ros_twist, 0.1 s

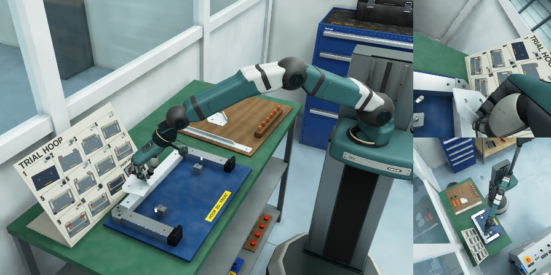R 520 -601 952, -8 -8 -99, 71 -70 -1, 0, tips 11 42 123, 16 54 125, 5 55 125. Base. Camera 1295 10 1746, -74 -38 -55, -46 89 1

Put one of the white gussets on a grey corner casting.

twist: {linear: {x: 0.000, y: 0.000, z: 0.000}, angular: {x: 0.00, y: 0.00, z: 0.00}}
gripper: {position: 0.000}
thumb: {thumb_x: 0.000, thumb_y: 0.000, thumb_z: 0.000}
index: {index_x: 0.000, index_y: 0.000, index_z: 0.000}
middle: {middle_x: 0.000, middle_y: 0.000, middle_z: 0.000}
cmd_vel: {linear: {x: 0.000, y: 0.000}, angular: {z: 0.00}}
